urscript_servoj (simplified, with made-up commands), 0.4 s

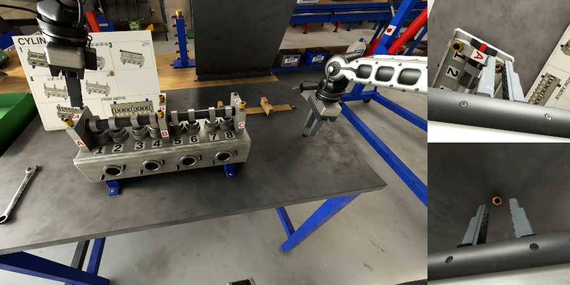R joints 94 55 -111 71 -81 74 -61, 511 -406 35, 0 0 -100, 97 -25 0, 32. L joints 123 23 -128 74 -66 94 142, 512 237 213, -9 33 -94, 96 27 0, 12. Torso joints 379. Base. Head -9 46. Camera 119 -13 433, 68 -11 -72, -16 -99 0
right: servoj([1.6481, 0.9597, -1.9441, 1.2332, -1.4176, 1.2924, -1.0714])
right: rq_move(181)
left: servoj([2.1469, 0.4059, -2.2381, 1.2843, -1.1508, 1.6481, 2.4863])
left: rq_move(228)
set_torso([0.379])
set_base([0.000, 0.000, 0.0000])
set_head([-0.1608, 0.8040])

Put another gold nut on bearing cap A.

right: servoj([1.6478, 0.9578, -1.9440, 1.2312, -1.4171, 1.2931, -1.0717])
left: servoj([2.1480, 0.4237, -2.2336, 1.3342, -1.1890, 1.6128, 2.4206])
left: rq_move(255)
set_base([0.000, 0.000, 0.0001])
